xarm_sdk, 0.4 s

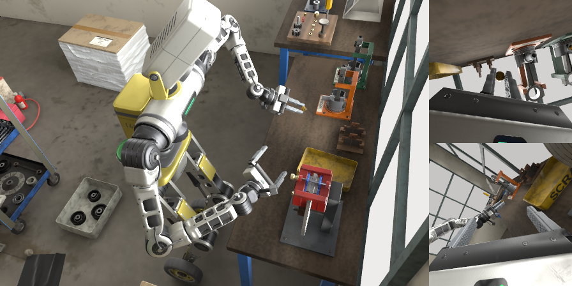R 383 31 928, 27 96 -6, 66 -23 -72, 110. L 413 384 859, 90 15 -42, 5 90 44, 20. Base. Camera 550 -742 1989, -29 58 -76, 94 34 -10
right.set_servo_cartesian([383.5, 31.4, 928.5, -94.6, -43.8, -12.6])
right.set_gripper_position(850)
left.set_servo_cartesian([412.5, 383.9, 858.8, 133.6, 52.9, 136.9])
left.set_gripper_position(152)
base.move(0.0, 0.0, 0.0)

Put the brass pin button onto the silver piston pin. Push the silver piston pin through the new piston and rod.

right.set_servo_cartesian([383.5, 31.4, 928.4, -94.7, -43.7, -12.5])
left.set_servo_cartesian([427.0, 483.1, 839.1, 154.0, 44.3, 160.2])
left.set_gripper_position(2)
base.move(0.0, -0.1, 0.0)
